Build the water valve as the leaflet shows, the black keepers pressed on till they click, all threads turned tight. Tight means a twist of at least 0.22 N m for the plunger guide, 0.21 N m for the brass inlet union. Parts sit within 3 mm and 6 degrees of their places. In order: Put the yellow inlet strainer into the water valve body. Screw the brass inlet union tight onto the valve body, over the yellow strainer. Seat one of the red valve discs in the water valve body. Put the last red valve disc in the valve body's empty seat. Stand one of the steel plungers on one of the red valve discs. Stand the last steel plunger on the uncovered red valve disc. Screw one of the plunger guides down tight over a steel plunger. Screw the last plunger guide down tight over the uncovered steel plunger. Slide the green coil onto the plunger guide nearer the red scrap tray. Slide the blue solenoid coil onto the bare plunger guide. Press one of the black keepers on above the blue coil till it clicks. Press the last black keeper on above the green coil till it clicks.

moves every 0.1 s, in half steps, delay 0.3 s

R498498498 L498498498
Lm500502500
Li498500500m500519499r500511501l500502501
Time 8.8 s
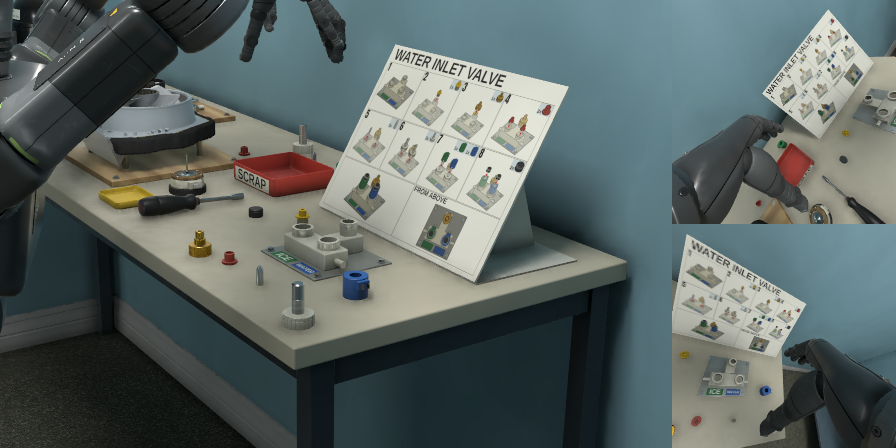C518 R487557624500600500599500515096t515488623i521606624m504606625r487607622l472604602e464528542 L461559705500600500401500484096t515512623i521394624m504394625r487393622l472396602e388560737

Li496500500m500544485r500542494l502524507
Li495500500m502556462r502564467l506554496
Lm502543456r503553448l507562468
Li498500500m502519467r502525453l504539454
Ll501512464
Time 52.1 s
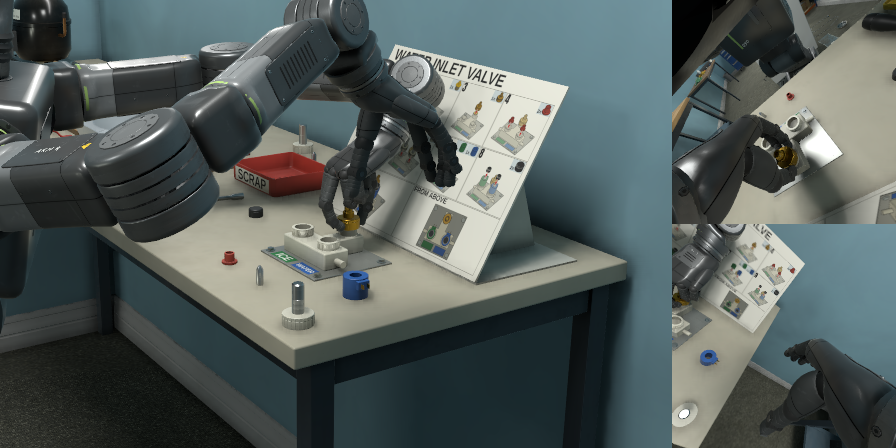C518 R520585570500600500585500552096t515488623i521606624m504606625r487607622l472604602e461562493 L508622648500600499588501547025t516472624i525433626m506432626r490457556l478458551e462576684

L500498500500548500500
hold
L498498502500504500500
hold
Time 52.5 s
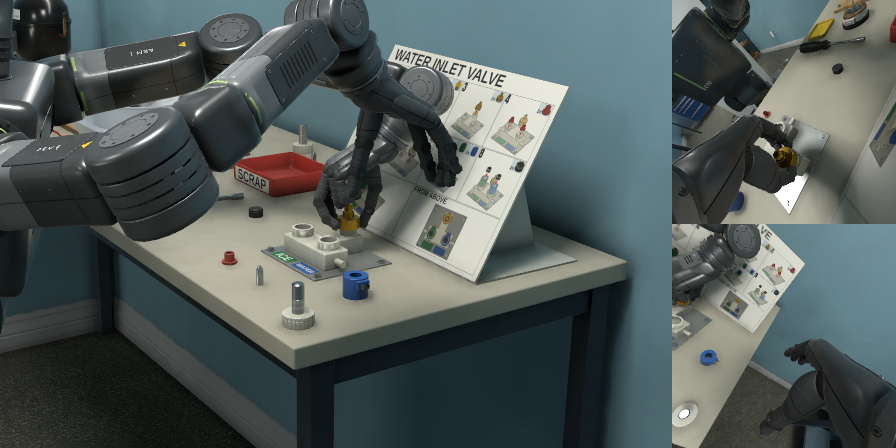C518 R520586570500600500585500552096t515488623i521606624m504606625r487607622l472604602e461562493 L508622648499600500600501499025t515473624i525434626m506432626r490457556l478458551e464564671

hold
L500496500500498500500t499488497i498510497m500509497
L500496500500492500500t500495499i499504499m500504499
L500492500500476498500t500501500i500499500m500499500
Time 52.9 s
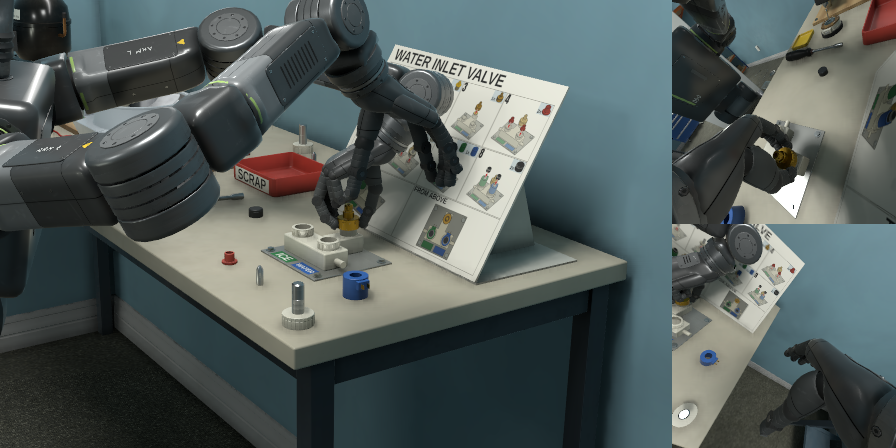C518 R520585570500600500585500552096t515488623i521606624m504606625r487607622l472604602e461562493 L508622648499600500599501489025t514473624i524434626m506432626r490457556l478458551e464563669

L500486500500456498500t500501500
L500480500500426500500t500502500i500499500m500499500e493514544
L500478502500400500500t500503500i500499499m500499499
L498484506500384500500t500505500i499497499m500497499
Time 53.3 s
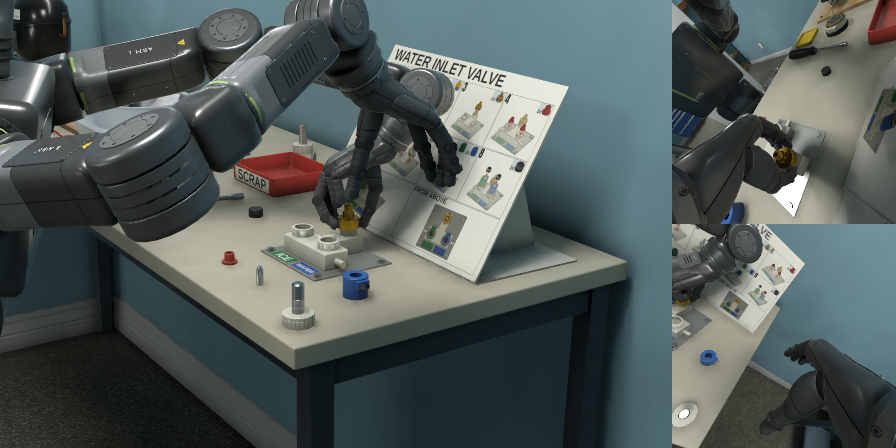C518 R520585570500600500585500552096t515488623i521606624m504606625r487607622l472604602e461562493 L508622648499600500600501493026t514474624i524433626m506431626r490457556l478458551e464563670

L496492506500382500500t501506500i499493499m500495499r500502504l500500503e459508615
L494496504498380502500i498493499r500501504l501502505e445520623
L494496502498380500500i499497500m500499500r500502507l501503506
L496494502498382500500t500501500i500501500l501502503
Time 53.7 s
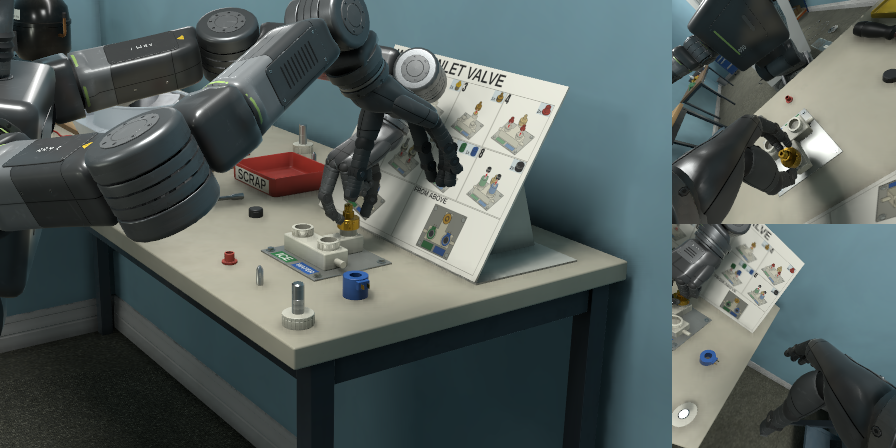C518 R520585570500600500585500552096t515488623i521606624m504606625r487607622l472604602e460562493 L509619648500600501588499548032t514476624i525430626m506429626r490457556l478458551e460564684

L494494500498384500500r500501505l500500502
L494496498498390500500r500500502l500500502
L496496498498398500500r500500502e449440527
L498498498498410500500l501501502
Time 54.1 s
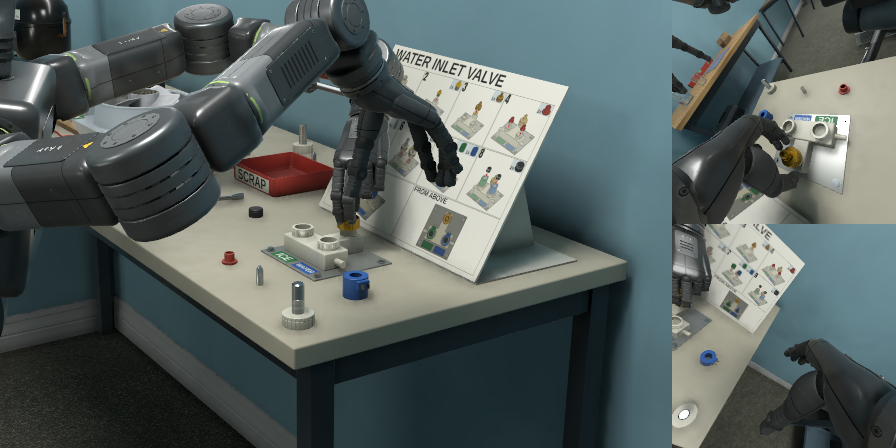C518 R520585570500600500585500552096t515488623i521606624m504606625r487607622l472604602e461562493 L509619648500600501513499599041t515481624i523424625m506425625r490460563l478460557e448564707

L498496498498424498500e474434491
L498498498498432500500e486452486
L498498500500434500500e494468486
L498498500500436500500e502486490
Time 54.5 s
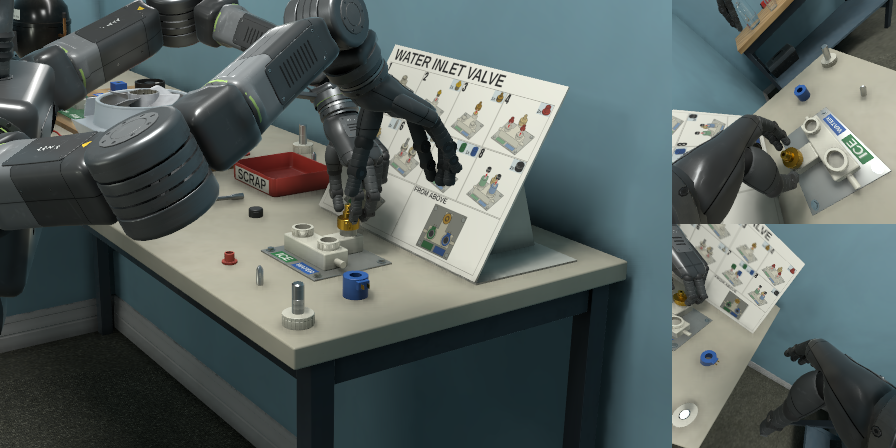C518 R520585570500600500585500552096t515488623i521606624m504606625r487607622l472604602e460562493 L508618648499600501443499582041t515481624i524425625m506425625r490460565l478461559e436553715

L498498498500436500500e508500494
L500496498500434500500e516502488
L498498500500432500500
L498498500500422500500
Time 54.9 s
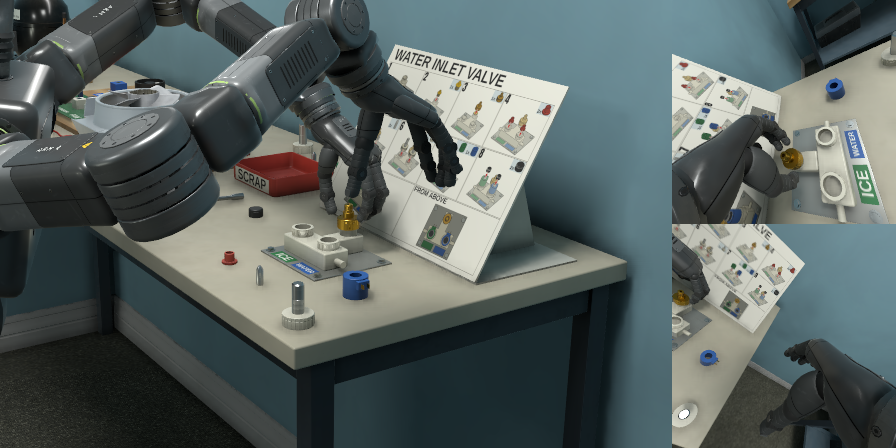C518 R520585570500600500585500552096t515488623i521606624m504606625r487607622l472604602e461562493 L508619648499600500414499552041t515481624i524425625m506425625r490460566l479461559e434546713

L498496498502406500500e538464431
L498496496502394500500
L500498496502388500500e552476403
L500500498500384500500
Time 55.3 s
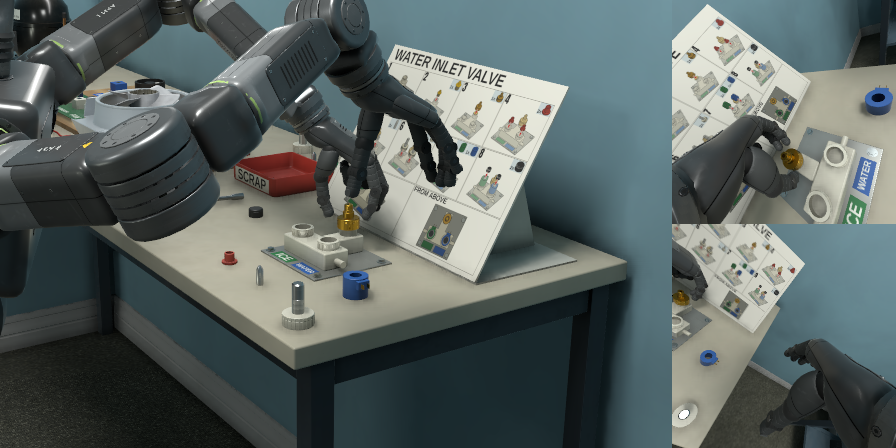C518 R520585570500600500585500552096t515488623i521606624m504606625r487607622l472604602e461562493 L508619648499600500400499498041t515481624i524425625m506425625r490460566l479461559e438544708

L500498500502384500500
L498498500500384500500e552536425
L498498500500384500500
L498506502500384502500e539542435
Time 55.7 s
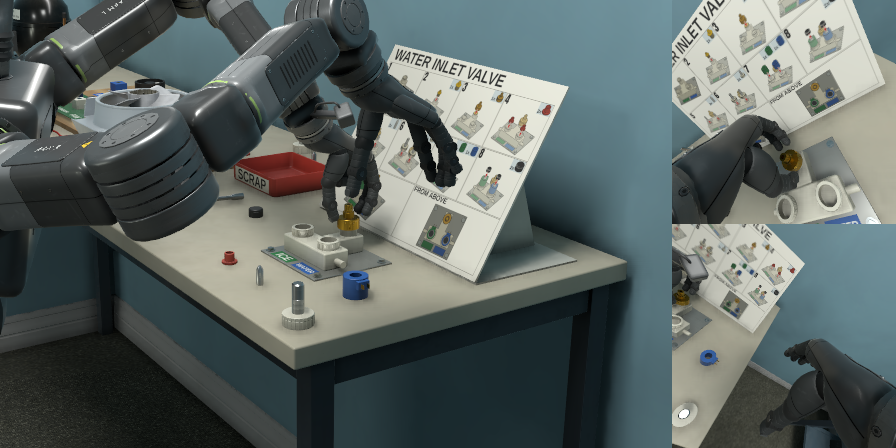C518 R520585570500600500585500552096t515488623i521606624m504606625r487607622l472604602e461562493 L508618647500600500431500427041t515481624i524425625m506425625r490460566l479461559e448539689

L498510502500388502500
L498514502500410500500e525540459
L498516504500448500500e518530478
L498512504500478500500e508516490
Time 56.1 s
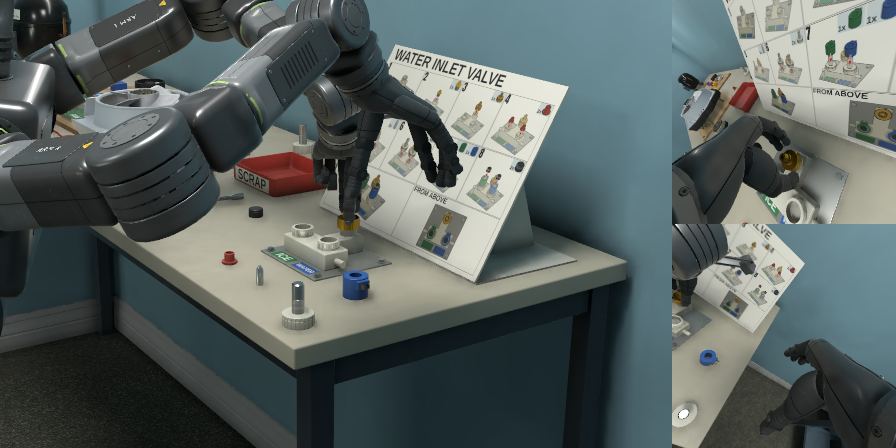C518 R520586570500600500585500552096t515488623i521606624m504606625r487607622l472604602e461562493 L508618647500600500498500400041t515481624i524425625m506425625r490460566l479461559e457547674

hold
hold
hold
hold
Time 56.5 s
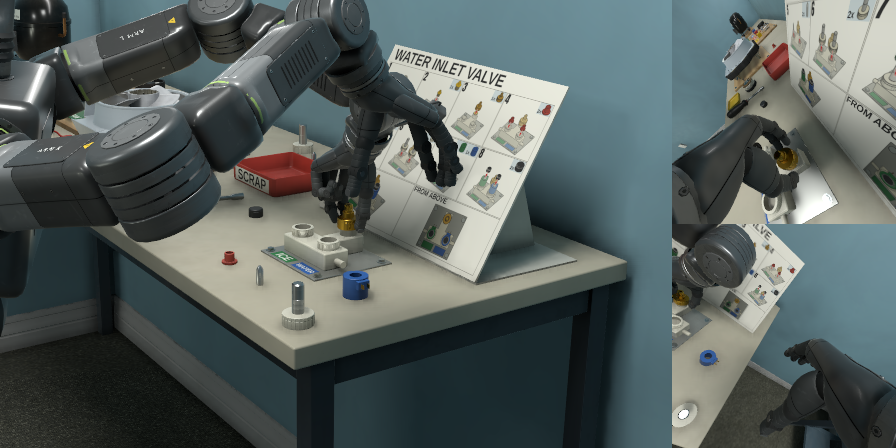C518 R520585570500600500585500552096t515488623i521606624m504606625r487607622l472604602e461562493 L508622647499600500551500414041t515481624i524425625m506425625r490460566l479461559e461553669

Lt500495500i500505500m500505500
L498498502500504500500
L498498502500508500500i500505500m500505500
L496498502500510500500t500496500i500505500m500505500
L496496500500512498500i500505500m500505500
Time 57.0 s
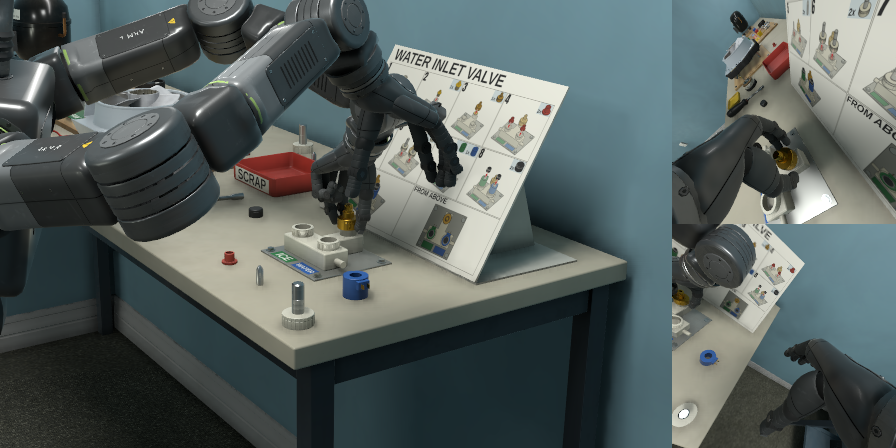C518 R520585570500600500585500552096t515488623i521606624m504606625r487607622l472604602e460562493 L508622647499600500551500414039t515481624i524426625m506426625r490460566l479461559e461553669

L498496500500518498500t500496500i500505500m500501500
L498498500500532500500t500499500i500501500m500501500
L498498500500550500500t501488497i499505498m500507497r500500499l500500499
L498498498498578500500t501478493i498510497m500513495r500500497l500500497e483472528
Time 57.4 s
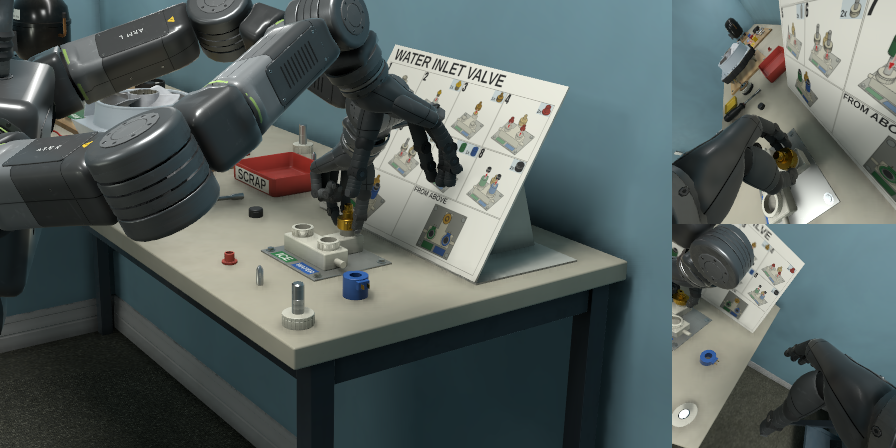C518 R520585570500600500585500552096t515488623i521606624m504606625r487607622l472604602e460562493 L508622647499600500545500411029t515476624i524432625m506432626r490460566l479461559e460552669

L496498500498602500500l501500497e477476553
L494498500500612500500i498511497r500500497
L494498502500614500500t500477493i498512497m499514495r500500497l501499498
L494498502498616500500t500474491i498514496m499515494l501500498
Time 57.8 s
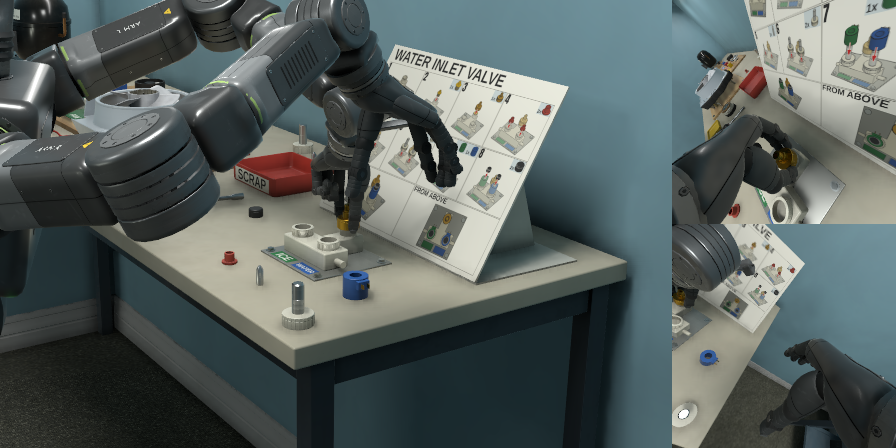C518 R520586570500600500585500552096t515488623i521606624m504606625r487607622l472604602e461562493 L508622647500600500509500400025t516473624i524434625m506432625r490460565l479461558e458548673

L494498504498616500500t500471489i498515495m499516493r500500497l500500498
L494498504498614500500r500499497l500500498e446514597
L494498506498614500500l500500498
L496498506498606500500r500499497l500499498e450526577
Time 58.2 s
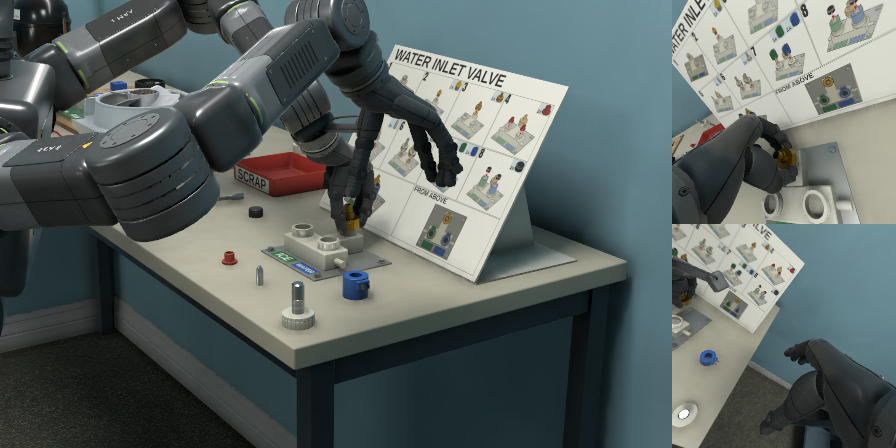C518 R520585570500600500585500552096t515488623i521606624m504606625r487607622l472604602e460562493 L508622647499600500441500419024t517473624i523434625m506433625r490460562l479461556e451545690

L498498508498596500500
L498498508498584500500t499472489r500499498l500499499
L500498508498574500500
L500498508498572500500
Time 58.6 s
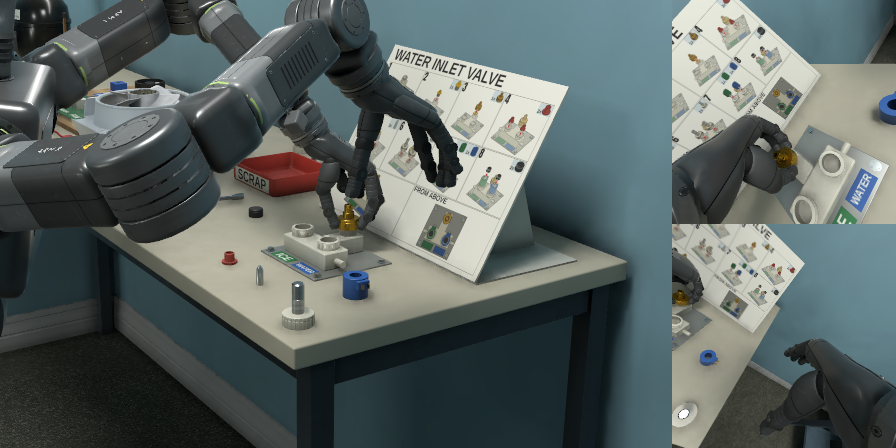C518 R520585570500600500585500552096t515488623i521606624m504606625r487607622l472604602e461562493 L508622647499600500400499498024t517472624i524434625m505433625r490459558l479460553e440549709

L502496506498570500500r500499499l500499499e499568526
L502496506498572500500t498473489e510594522
L502498508498578500500e518604510
L502498508498586500500e532586487
